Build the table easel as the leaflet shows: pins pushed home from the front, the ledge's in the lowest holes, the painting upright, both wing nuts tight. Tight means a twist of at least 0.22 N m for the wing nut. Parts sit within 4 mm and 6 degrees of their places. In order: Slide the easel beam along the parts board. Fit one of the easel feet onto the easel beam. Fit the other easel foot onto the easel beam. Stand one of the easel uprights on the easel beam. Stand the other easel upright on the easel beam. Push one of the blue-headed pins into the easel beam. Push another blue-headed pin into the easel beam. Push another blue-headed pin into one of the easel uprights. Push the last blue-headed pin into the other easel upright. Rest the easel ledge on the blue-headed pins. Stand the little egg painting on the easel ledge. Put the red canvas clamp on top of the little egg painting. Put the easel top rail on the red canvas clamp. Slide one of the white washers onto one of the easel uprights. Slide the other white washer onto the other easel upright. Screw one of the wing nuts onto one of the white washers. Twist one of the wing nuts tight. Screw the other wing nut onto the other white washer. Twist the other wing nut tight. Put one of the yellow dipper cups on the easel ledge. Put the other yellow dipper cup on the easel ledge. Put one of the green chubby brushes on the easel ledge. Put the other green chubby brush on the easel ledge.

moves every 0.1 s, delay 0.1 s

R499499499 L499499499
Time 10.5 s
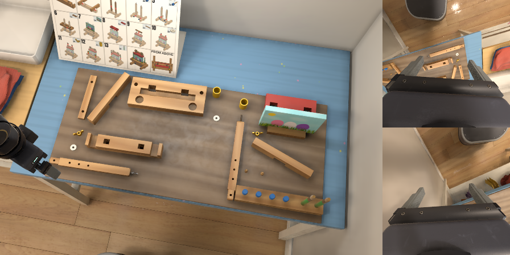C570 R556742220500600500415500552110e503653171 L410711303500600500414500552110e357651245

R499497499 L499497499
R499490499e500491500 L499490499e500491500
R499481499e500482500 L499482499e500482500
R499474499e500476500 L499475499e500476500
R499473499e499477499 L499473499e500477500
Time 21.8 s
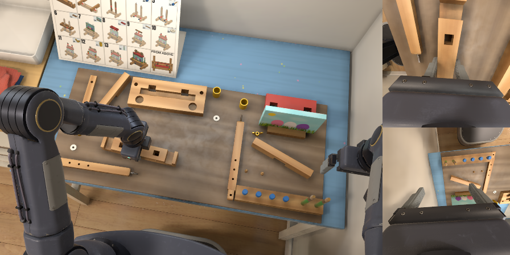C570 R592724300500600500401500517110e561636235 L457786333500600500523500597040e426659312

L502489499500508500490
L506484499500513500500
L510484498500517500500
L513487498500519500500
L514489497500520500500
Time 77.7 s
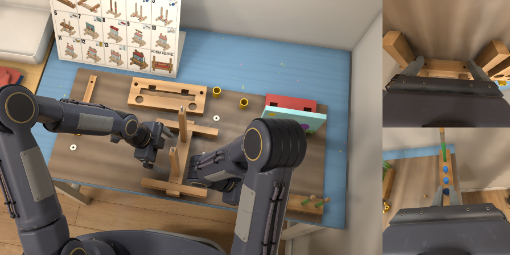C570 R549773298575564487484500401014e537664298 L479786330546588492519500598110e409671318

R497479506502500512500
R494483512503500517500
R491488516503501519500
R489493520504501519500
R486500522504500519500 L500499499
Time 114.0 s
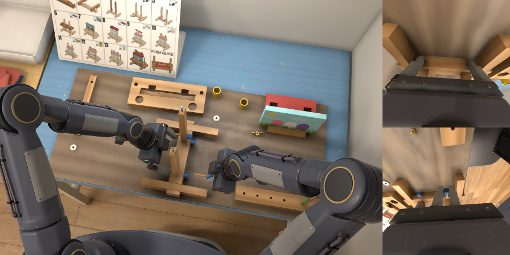C570 R511774310464593507482500402014e568656277 L482785329546589492519500598110e412671318

R485503501503500512500
R492501500
hold
R499499499500500500500
hold
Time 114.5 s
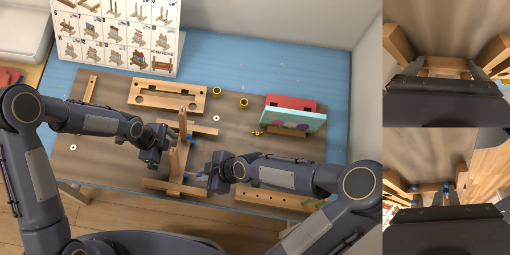C570 R504776311448585511481501402014e578667278 L482785329546589492519500598110e412671318

R500499499500500501500
R500497500500499502500
R497496500500499502500
R491498501
R486499502
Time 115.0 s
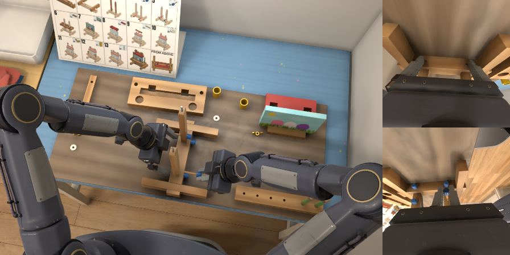C570 R504775311446584510482500402014e580668277 L482786329546589492519500598110e412671318

R487500502
R492500501
hold
R499499499
hold
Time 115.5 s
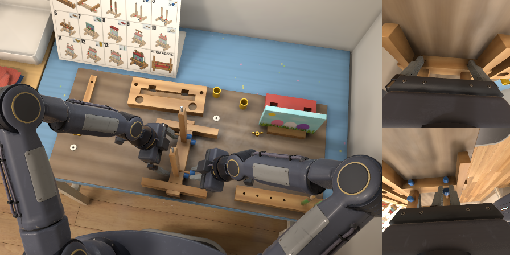C570 R499775312446583510482500402014e576668281 L482786329546589492519500598110e412671318

hold
R490500501501500500509
R481500503
R479499503500500500500
R482499503
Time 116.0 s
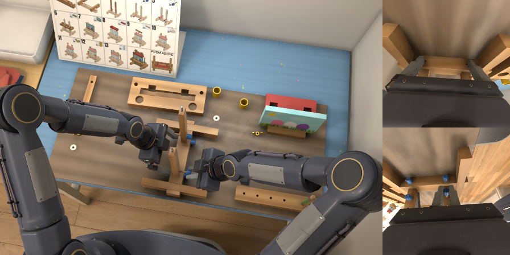C570 R496775313446584511482501402014e573667283 L482786329546589492519500598110e412671318

R488500502500500501509
R495499500
hold
hold
hold
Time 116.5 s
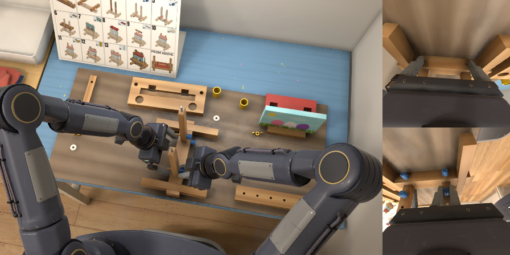C570 R491775314446583510482500402016e569666286 L482786329546589491519500598110e412671318

hold
hold
R500500499500500500516 L500500499500500500460
L500500499500500500460
L500499500500500500460
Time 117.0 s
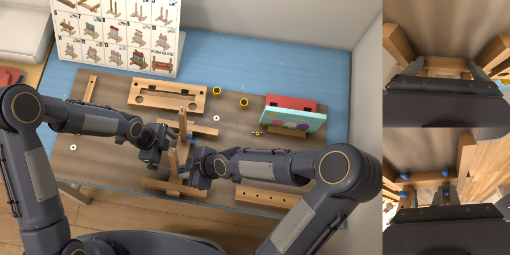C570 R491775314446583510482500402016e569666286 L482786329546589491519500598110e412671318

L500499500
L500499499500499500460
L500500499500500500464
hold
hold
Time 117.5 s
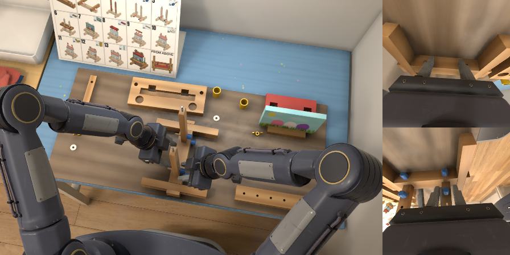C570 R491775314446583510482500402032e569667286 L482786329546589491519500598053e412671318

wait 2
R508497499500500499500 L494496503500499501500
R523493499500500498500 L483490510501499503500
R538488504499500495500 L479483523502499507500
R547485513499499492500 L485477537502499512500
R549484521498499490500 L494476546502499515500
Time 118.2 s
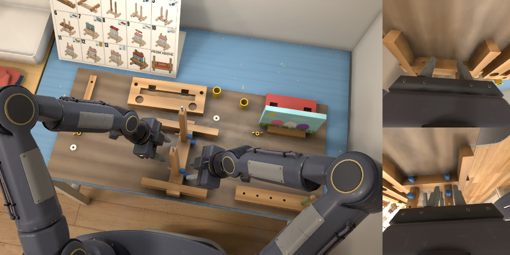C570 R497773314447584510482500402032e574665280 L478783332543590492518500598053e410667316

R551484523498499489500 L499479552503499517500
R552484524498500489500 L501483554503499517500
R552484524498500489500 L503486555503498517500
R550485523498500489500 L503489549503498516500
R550485523498499489500 L504490542503499514500
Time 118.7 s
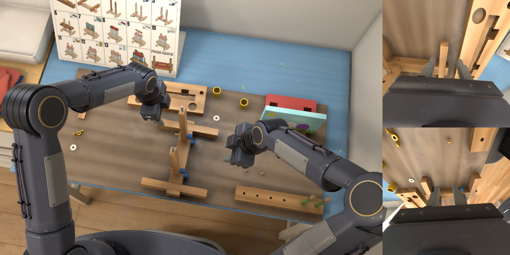C570 R526764326465593506483500402032e578660271 L476772361515599497515501599053e428664316

R551485524498499489500 L503493529503499510500
R551485524498500488500 L501496513
R551485524498500488500
R550485523499500489500
R551485524499500489500
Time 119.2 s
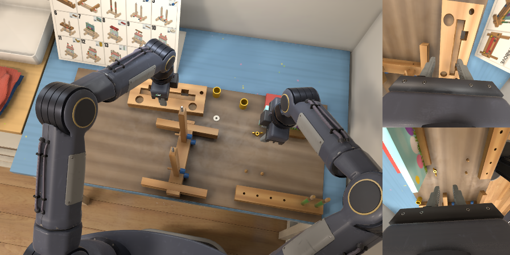C570 R553757339484599502483500401032e577659271 L477769373500600500514500599053e438669318

R551485524498500488500
R547486523498499491500
R538487520499499495500
R528490514500500498500
R511495506
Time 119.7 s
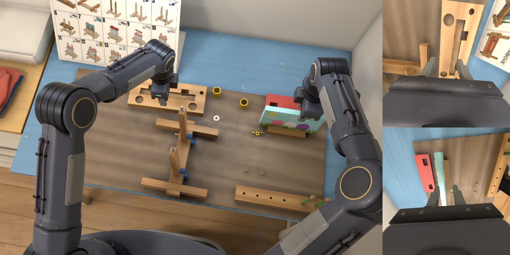C570 R578750351499600499484499401032e576664278 L477769373500600500514500599053e438669318

hold
hold
R499499499
hold
hold
R498498499
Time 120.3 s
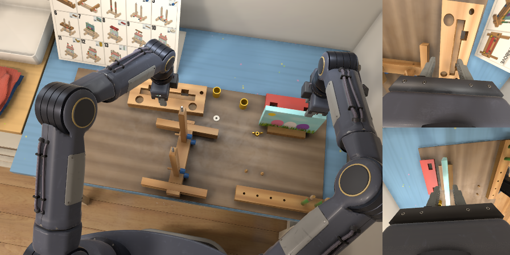C570 R581749353500600499484499401032e576665279 L477769373500600500514500599053e438669318

hold
hold
hold
L499512500
L498525500500501500500
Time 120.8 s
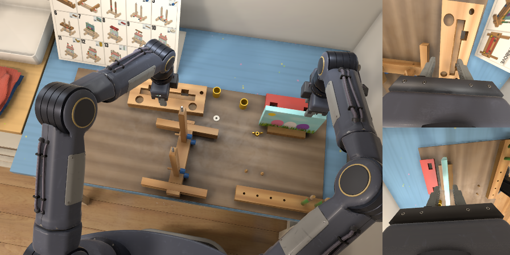C570 R581748353500600500484500401032e576665279 L477770373500600500514499599053e438669318

L498533500
L499531500500500500500
L499526499
L499519499
L499510499
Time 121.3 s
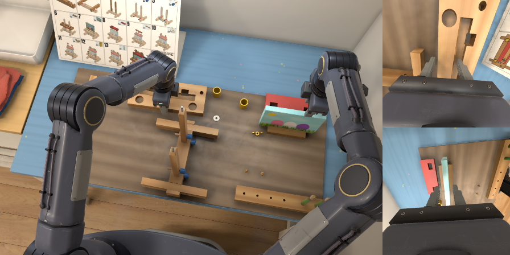C570 R581748353500600500484500401032e576665279 L477785374500600500514500599053e440678322

hold
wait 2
L500499499500500500460
L500499499500500500460
L500499499500500500460
hold
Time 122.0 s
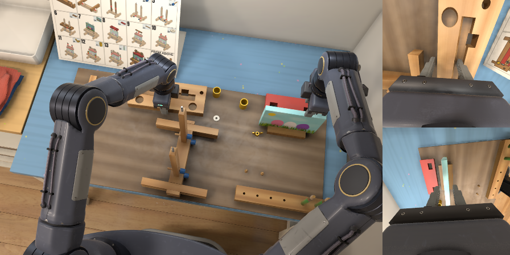C570 R581748353500600500484500401032e576665279 L477787373500600500514500599053e441679323

L499499500500500500460
L499499499500500500490
L499497499500499500490
L499487497500495500490
L499474494500490500500
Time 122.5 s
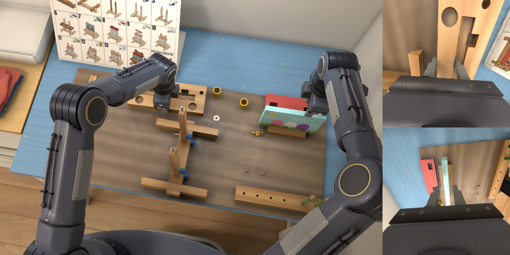C570 R581748353500600499484499401032e576665279 L477786373500600499513501599042e441679323

L499465489501485500500
L498461485501482500500
L498462483500481500500e501469481
L498461482500480500500
L499463481500480500500
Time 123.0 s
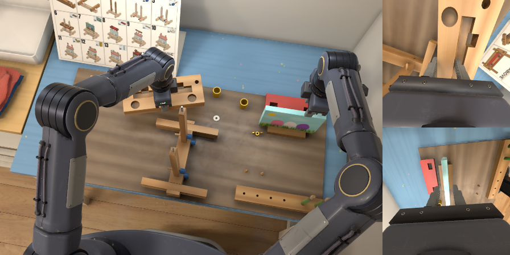C570 R581748353500600499484499401032e576665279 L476769367500600499483501599042e440666316

L499463481501480500500
L498463480501480500500
L498463478500480500500
L498463478500480500500
L500464478500480500500
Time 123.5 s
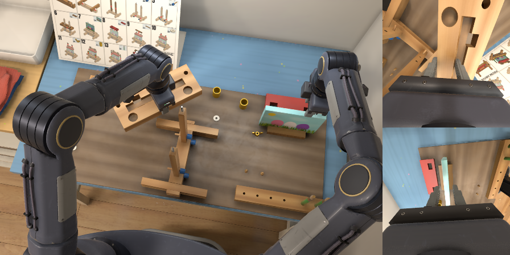C570 R581748353500600499484499401032e576665279 L476751357500600500448500586042e438651303

L500465478500480500500
L500465477500480500500
L500465477500480500500
L501465476500481500500
L501465476500480501500
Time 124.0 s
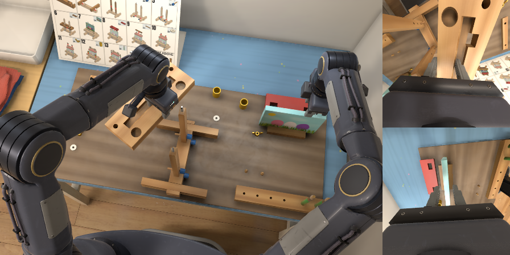C570 R581748353500600499484499401032e576665279 L476733345500600499421501561042e435640290

L502466476500480501500
L502468476501481500500
L503469477501481500500
L502472479500482500500
L502478484500486500500
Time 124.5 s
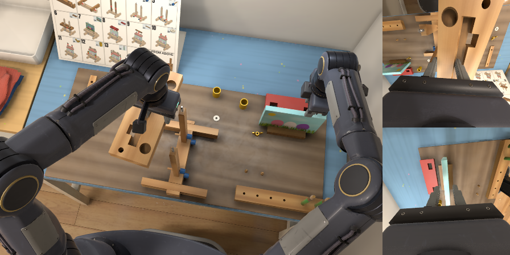C570 R581748353500600500484499401032e576665279 L478717333500600500404500529042e431633276

L501487491500492500500
L500494496
hold
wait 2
L499498499500500501500
L498498499
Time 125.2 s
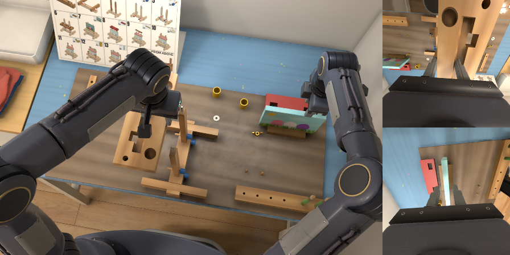C570 R581748353500600500484500401032e576665279 L479713330500600500402501519042e429632273

hold
hold
hold
L513498496
L528498493
L540499491
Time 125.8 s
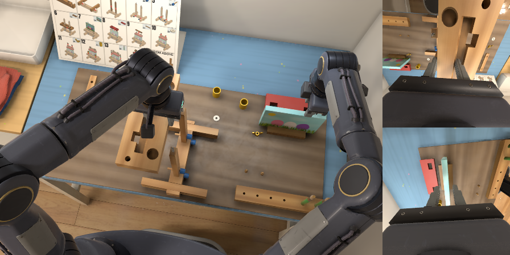C570 R580748353500600500484500401032e576665279 L482712329500600499402500519042e430632273

L542499491
L537498492500500499500
L529498493
L516498495
L505499498
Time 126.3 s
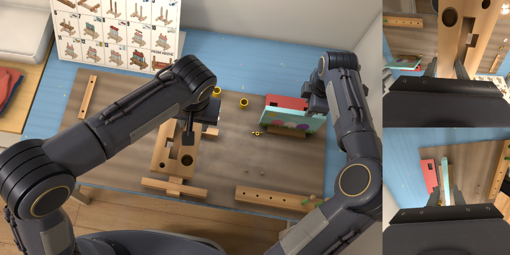C570 R581748353500600500484500401032e576665279 L501713326501600499402501519042e442635276

L499506500
L498513499
L498517499
L498515499
L498512499
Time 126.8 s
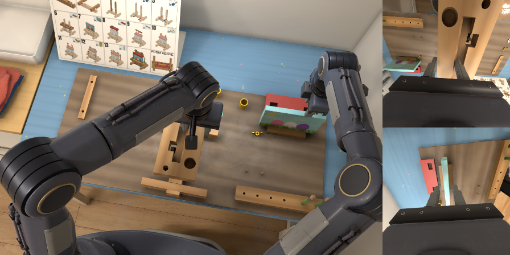C570 R581748353500600500484500401032e576665279 L501719326501600499402501519042e444635277

L498509499
L499504499
hold
hold
hold
L498514499
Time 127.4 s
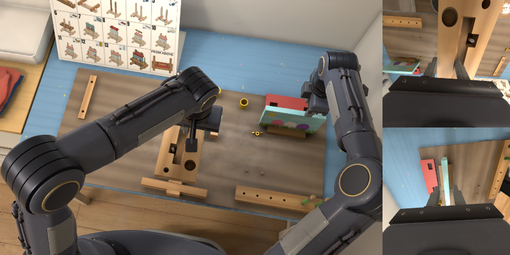C570 R581748353500600500484500401032e576665279 L501722326501600499402501519042e445636278

L498530499
L498541499
L499541499e517510510
L498542499e518512511
L498543499
